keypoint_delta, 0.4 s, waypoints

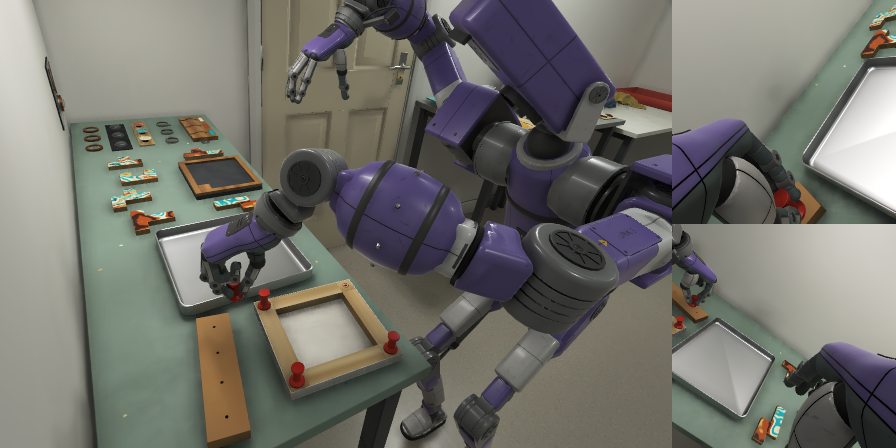R -10 204 823, 0 100 0, -85 0 -52, 96, tips 15 -12 123, 21 106 124, 4 106 125, -13 107 122. L -112 395 431, -1 100 -1, 100 1 5, 3, tips 15 -36 123, 24 -54 125, 6 -54 125, -10 -41 61. Base. Camera 481, 5 53 85, 100 -10 0

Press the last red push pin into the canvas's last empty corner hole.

R500500500t500500500 L586498550498500501507500501t501491497i499504499m500505498r500499497
